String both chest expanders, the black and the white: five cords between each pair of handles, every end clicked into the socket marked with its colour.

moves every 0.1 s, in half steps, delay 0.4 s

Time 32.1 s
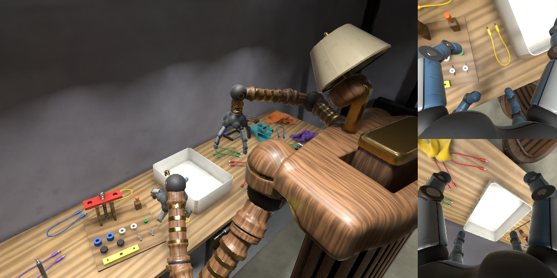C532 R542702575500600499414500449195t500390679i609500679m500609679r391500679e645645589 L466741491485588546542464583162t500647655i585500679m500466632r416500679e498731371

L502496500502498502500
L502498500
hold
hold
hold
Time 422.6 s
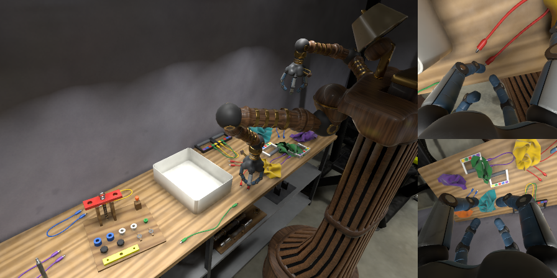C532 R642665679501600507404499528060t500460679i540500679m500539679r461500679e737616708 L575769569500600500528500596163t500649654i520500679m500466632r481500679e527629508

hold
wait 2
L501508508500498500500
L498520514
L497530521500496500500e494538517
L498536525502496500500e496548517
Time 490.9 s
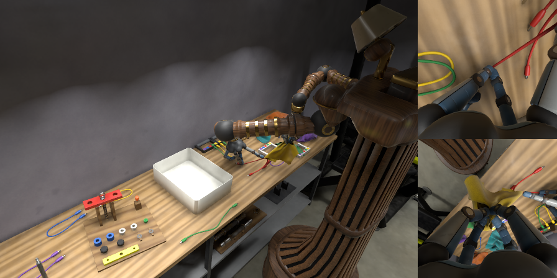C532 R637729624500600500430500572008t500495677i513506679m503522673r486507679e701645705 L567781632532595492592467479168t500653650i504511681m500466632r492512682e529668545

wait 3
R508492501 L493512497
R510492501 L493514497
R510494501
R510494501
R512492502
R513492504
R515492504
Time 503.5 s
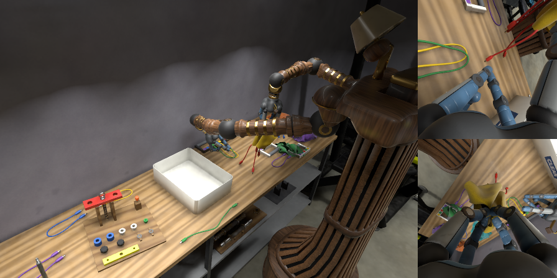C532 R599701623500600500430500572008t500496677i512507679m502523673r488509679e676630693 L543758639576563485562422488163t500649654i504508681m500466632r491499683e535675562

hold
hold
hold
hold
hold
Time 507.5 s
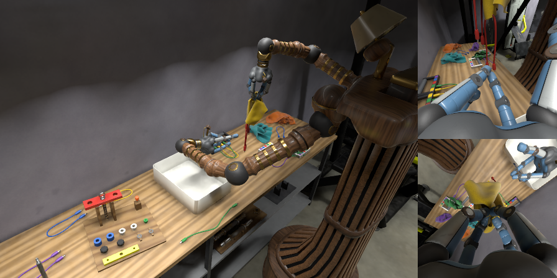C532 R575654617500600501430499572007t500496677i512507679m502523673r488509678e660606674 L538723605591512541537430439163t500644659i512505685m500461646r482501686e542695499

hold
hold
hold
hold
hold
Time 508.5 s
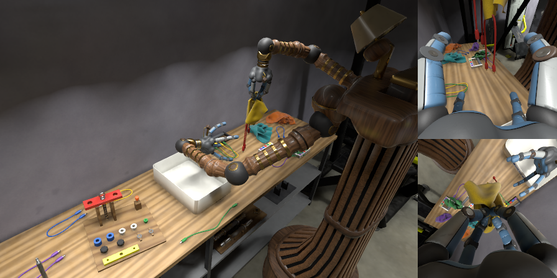C532 R575654617500600501430499572007t500496677i512507679m502523673r488509678e660606674 L538723605591512541537430439195t500610679i610501679m500391679r391500679e542695499

L523498507t500487500i489500500m500512500r513500500
L527498508t500490500i489500500m500511500r512500500
L527500508t500493500i490500499m500511499r512500500
L527500508t500495500i490500500m500511500r512500500
L525498506t500495500i489500500m500511500r512500500
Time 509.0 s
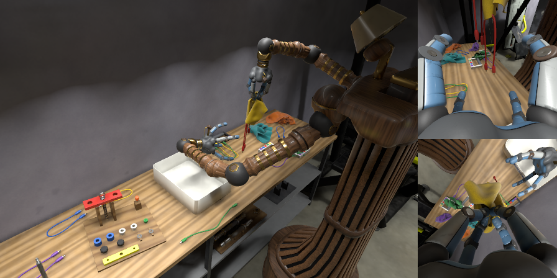C532 R575654617500600501430500572007t500496677i512507679m502523673r488509678e660606674 L540723605591512541537430439186t500602679i604500679m500397679r398500679e543696498

L525498506t500494500i488500500m500512500r512500500e500500502
L527498508t500493500i489500500m500512500r512500500
L527498508t500492500i489500500m500512500r512500500
L525498508t500491500i488500500m500512500r512500500
L527498508t500491500i488500500m500512500r512500500
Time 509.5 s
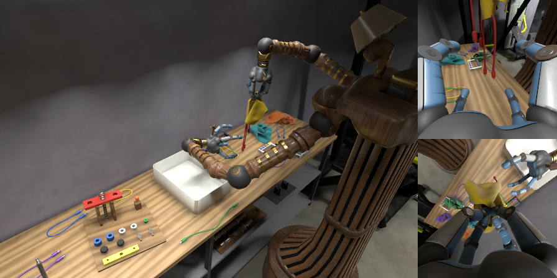C532 R575654617500600501430500572007t500496677i512507679m502523673r488509679e660606674 L546723608591512541537430439157t500590679i587500679m500414679r416500679e545698497

L527500508t500491500i488500500m500512500r512500500
L527500508t500491500i488500500m500512500r512500500
L525498506t500490500i488500500m500512500r512500500
L525498506t500489500i488500500m500512500r512500500
L525498508t500488500i488500500m500512500r512500500e500502502
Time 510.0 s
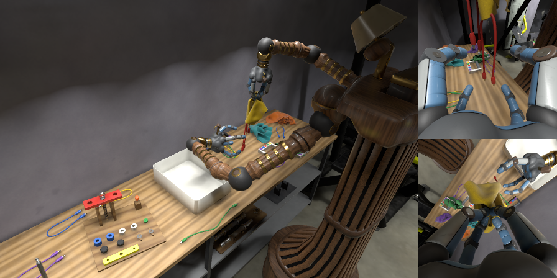C532 R575654617500600501430500572007t500496677i512507679m502523673r488509679e660606674 L553723610591512541537430439125t500577679i569500679m500432679r434500679e546700495

L527498508t500488500i488500500m500510500r505500500e498502502
L527498506t500488500i494500500m500505500r505500500
L527498508t500488500i495500500m500504500
L527498508t500497499i494500499m500506499r506500499
L527500508t500488496i479500493m500520493r520500493
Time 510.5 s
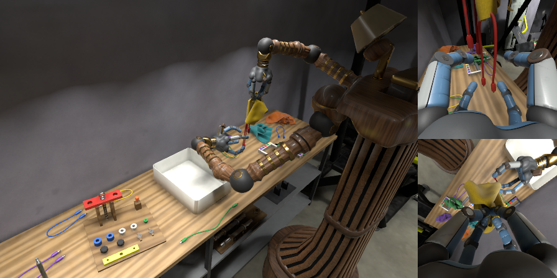C532 R575654617500600501430500572007t500496677i512507679m502523673r488509679e660606674 L560723613591512541537430439091t500561679i552500679m500450679r452500679e548702494

L525500508t500496500i499500500m500499500r500499500
L525500508t500492498i491500497m500509497r508500497
L527498508t500501502i510500503m500490503r490500503
L527498506r493500502e501500504
L523498505
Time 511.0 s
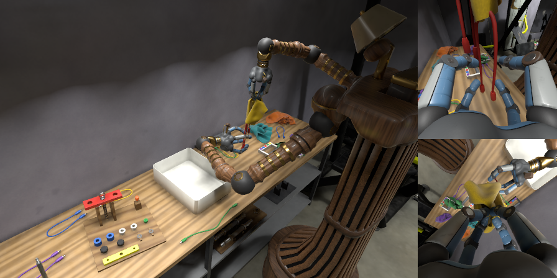C532 R575654617500600501430500572007t500496677i512507679m502523673r488509679e660606674 L567723615591512541537430439061t500545677i535500676m500465676r465500676e549704493

L517498506i504500501m500496501
L510500502
hold
hold
hold
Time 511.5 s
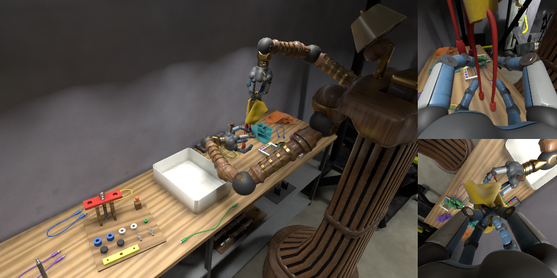C532 R575654617500600501430499572007t500496677i512507679m502523673r488509679e660606674 L573724617591512541537430439068t500544679i543500678m500456678r456500678e551705493

hold
Lt500495500i495500500m500504500r504500500
hold
Lt500495500i495500500m500504500r504500500
Lt500495500i495500500m500504500r504500500
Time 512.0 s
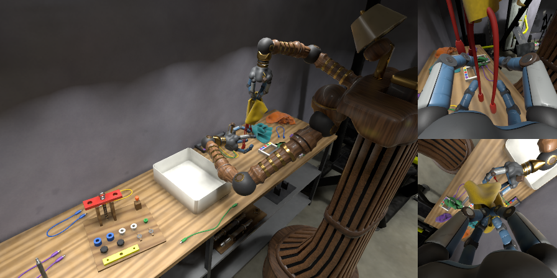C532 R575654617500600501430500572007t500496677i512507679m502523673r488509679e660606674 L573724617591512541537430439069t500544679i544500679m500456679r456500679e551705493

Lt500495500i495500500m500504500r504500500
Lt500495500i495500500m500504500r504500500
Lt500495500i495500500m500504500r504500500
Lt500495500i495500500m500504500r504500500
Lt500495500i495500500m500504500r504500500
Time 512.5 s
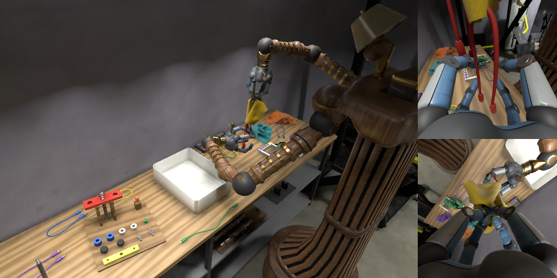C532 R575654617500600501430499572007t500496677i512507679m502523673r488509679e660606674 L573724617591512541537430439057t500537679i538500679m500461679r461500679e551705493

Lt500495500i495500500m500505500r504500500
Lt500495500i495500500m500505500r504500500
Lt500495500i495500500m500505500r505500500
Lt500495500i495500500m500505500r505500500
Lt500495500i495500500m500505500r505500500
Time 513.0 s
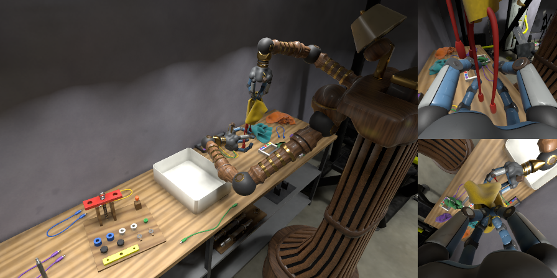C532 R575654617500600501430499572007t500496677i512507679m502523673r488509679e660606674 L573724617591512541537430439043t500529679i531500679m500466679r466500679e551705493

Lt500495500i495500500m500505500r505500500
Lt500495500i494500500m500505500r505500500
Lt500495500i494500500m500505500r505500500
Lt500495500i494500500m500505500r505500500
Lt500495500i494500500m500505500r505500500
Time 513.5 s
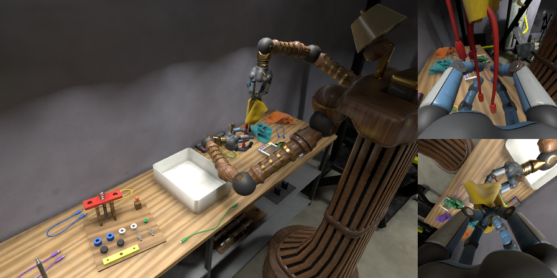C532 R575654617500600501430499572007t500496677i512507679m502523673r488509679e660606674 L573724617591512541537430439028t500522679i524500679m500474679r473500679e551705493

Lt500495500i494500500m500505500r505500500
Lt500495500i494500499m500506500r505500500
Lt500495500i493500499m500506500r506500500
Lt500494499i493500499m500506499r506500499
Lt500494499i493501499m500506499r506500499
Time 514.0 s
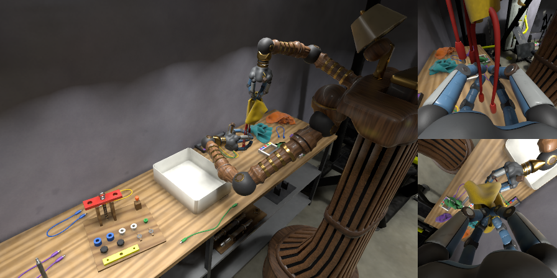C532 R575654617500600501430499572007t500496677i512507679m502523673r488509679e660606674 L573724617591512541537430439014t500514679i516500680m500480679r480500679e551705493

Lt500493500i491501500m500506499r506500499
Lt500492500i490501499m500506500r506500500
Lm500507499r507500499
Lm501510500r510501500
Lm501511499r511501499
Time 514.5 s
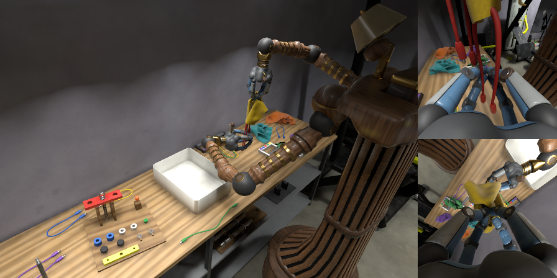C532 R575654617500600501430499572007t500496677i512507679m502523673r488509679e660606674 L573724617591512541537430439003t500509681i512499681m500487680r486500680e551705493

Lt500492496r512501497
Lt500479489i471501485m501526484r526500482
Lt500466479i453501469m501542468r541500466
Lt500457471i443501454m501552454r550500452
Lt500459472i444501455m501551456r550500455
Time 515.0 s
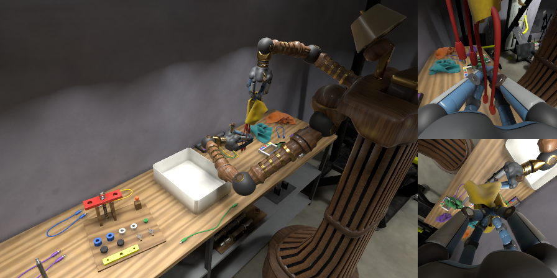C532 R575654617500600501430500572007t500496677i512507679m502523673r488509679e660606674 L573724617591512541537430439001t500509683i512499684m499489684r488500685e551705493

Lr549500456
hold
R513500504499500504500
R524502511495500509500
R539506520492500513500
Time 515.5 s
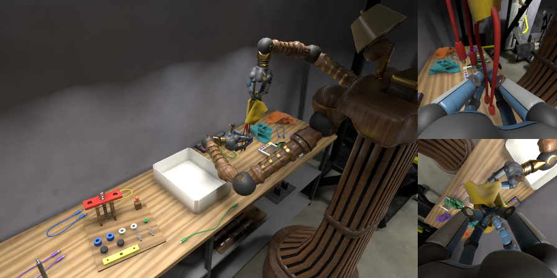C532 R575654617500600501430500572007t500496677i512507679m502523673r488509679e660606674 L573724617591512541537430439000t500506682i509498683m498491682r489500682e551705493

R552510527490500518500
R559510530489500522500e581530569
R559512530489500522500m498475483e587532566
R557514528489500520500
R554518526489500520500
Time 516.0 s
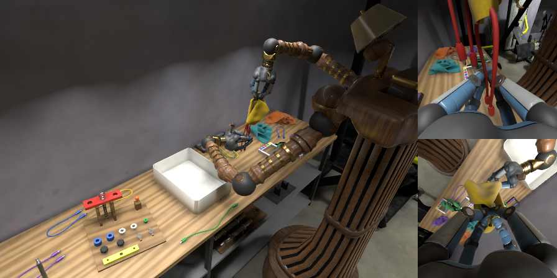C532 R580656620492600497430497572008t500496677i512507679m502523673r488509679e666608681 L573724617591512541537430439000t500506682i509498683m498491682r489500682e551705493

R554522524489500520500 L502498500
R554524524489500520500
R554526524490500518500
R554528524490500518500e590566531
R552530523488500518500e593570525
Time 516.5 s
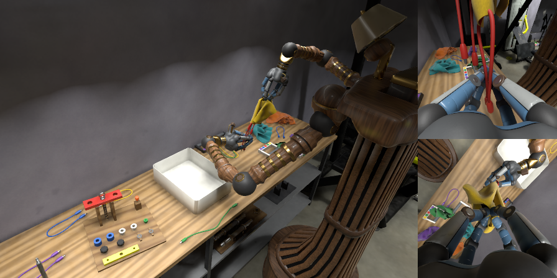C532 R595660628471595487432489573007t500496677i512507679m502523672r488509678e691618699 L573724617591512541537430439000t500506682i509498683m498491682r489500682e551705493

R550532521490500518500
R548536521490500518500
R545540520490500518500
R543542520492498517500
R543540518492498517500
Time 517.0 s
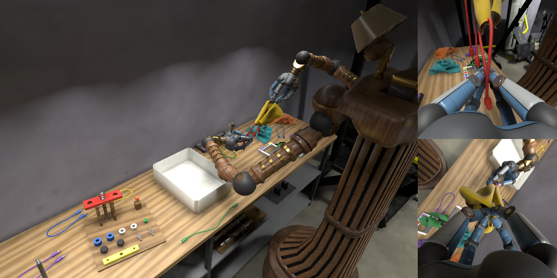C532 R608668634455587479435484574008t500495677i512507679m502522672r488509678e716636709 L573724618591512541537430439000t500506682i509498683m498491682r489500682e551705493

R537532515492500513500e576574483
R528522510495502509500e556550486
R517512504499500504500e531530491
Re512512496
R502498500500500500500
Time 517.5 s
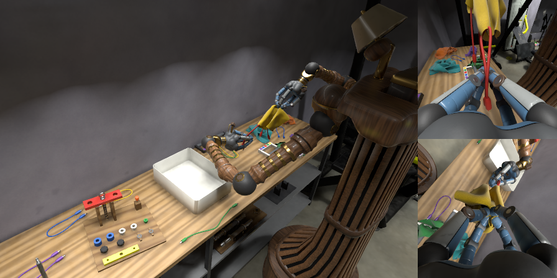C532 R619679639441576472437480575007t500495677i512507679m502522672r488509678e741662709 L573724618591512541537430439000t500506682i509498683m498491682r489500682e551705493

hold
hold
hold
hold
hold
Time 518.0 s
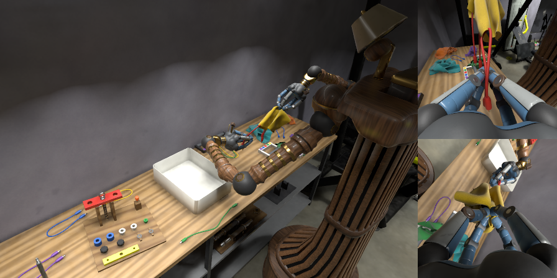C532 R621681640439573470438479576007t500495677i512507679m502522672r488509678e749669706 L573724618591512541537430439000t500506682i509498683m498491682r489500682e551705493

hold
hold
hold
hold
hold
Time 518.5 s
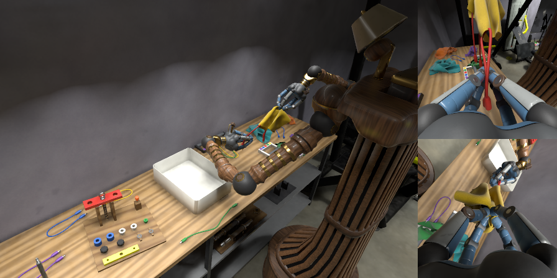C532 R621681640439574470438479576007t500495677i512507679m502522672r488509678e749669706 L573724618591512541537430439000t500506682i509498683m498491682r489500682e551705493

L497498496
L491496493
L485496492
L482496490
L482496488
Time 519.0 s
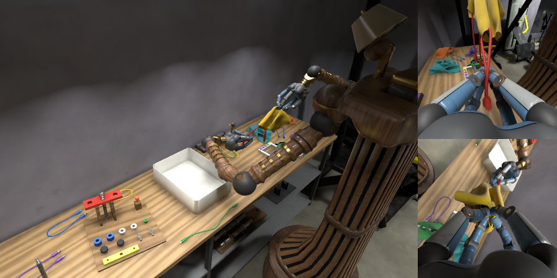C532 R621681640439574470438479576007t500495677i512507679m502522672r488509678e749669706 L573724618591512541537430439000t500506682i509498683m498491682r489500682e551705493

L480496489
L480496489
L480496489
L480494489e489488506
L480494491e489486506
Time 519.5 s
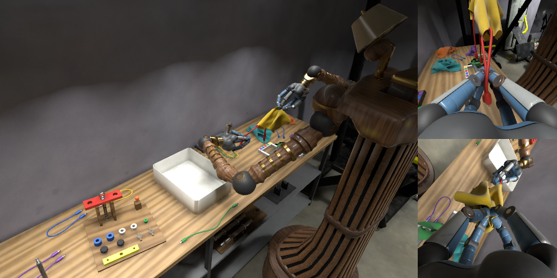C532 R621681640439574470438479576007t500495677i512507679m502522672r488509678e749669706 L568723615591512541537430439000t500506682i509498683m498491682r489500682e550704493

L482496490
L489498492
L495498497
hold
L500498498
